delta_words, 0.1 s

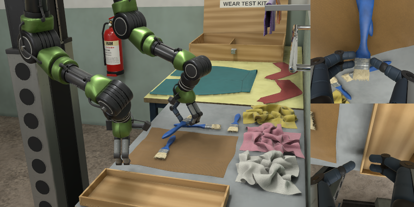R -117 543 1025, 0 100 0, -6 0 -100, 28, tips 0 -23 129, 12 22 131, -12 22 131. L 88 557 1321, 3 100 0, -69 3 73, 29, tips 0 25 129, 12 -21 130, -12 -23 131. Base. Camera 1405, -2 34 94, 100 5 0

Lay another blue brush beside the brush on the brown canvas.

R right 0 open 1t500500500i500500500m500500500 L left 11 near 30 ccw 11 tipleft 1 close 15t500498499i500501500m500503499 B500500500
